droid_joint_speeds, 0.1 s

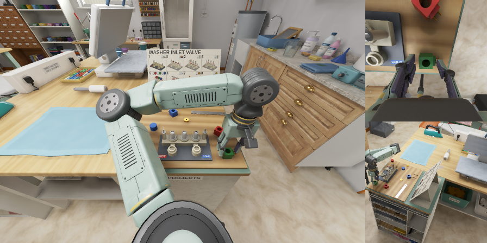R joints -36 103 63 130 62 101 78, 497 -170 56, 0 0 -100, 4 -100 0, 51. Torso joints 558. Base. Head 0 43. Camera 239 0 433, 73 0 -68, 0 -100 0

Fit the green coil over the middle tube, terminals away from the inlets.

[0.00, 0.01, -0.01, 0.02, -0.01, -0.01, -0.02, 0.91, 0.000, 0.000, 0.000, 0.00, 0.00, 0.00]
